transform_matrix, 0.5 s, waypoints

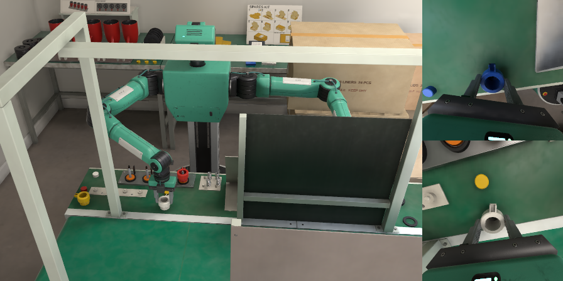R 637 -85 42, 1 -1 -100, 4 100 -1, 52. L 447 707 43, 0 0 -100, -34 -94 0, 52. Base. Camera 1988 273 1293, -82 -9 -56, -10 100 -2
right matrix: -0.999 0.040 0.010 0.637 0.040 0.999 -0.007 -0.085 -0.010 -0.006 -1.000 0.042; gripper: 0.052
left matrix: 0.942 -0.336 0.000 0.447 -0.336 -0.942 -0.003 0.707 0.001 0.003 -1.000 0.043; gripper: 0.052
base: 0.000 0.000 0.000

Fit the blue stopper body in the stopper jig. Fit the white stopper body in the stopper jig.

right matrix: -1.000 0.028 0.008 0.636 0.028 1.000 -0.008 -0.087 -0.009 -0.008 -1.000 0.066; gripper: 0.042
left matrix: 0.943 -0.333 0.002 0.446 -0.333 -0.943 0.003 0.705 0.001 -0.004 -1.000 0.066; gripper: 0.042
base: 0.001 0.000 0.000
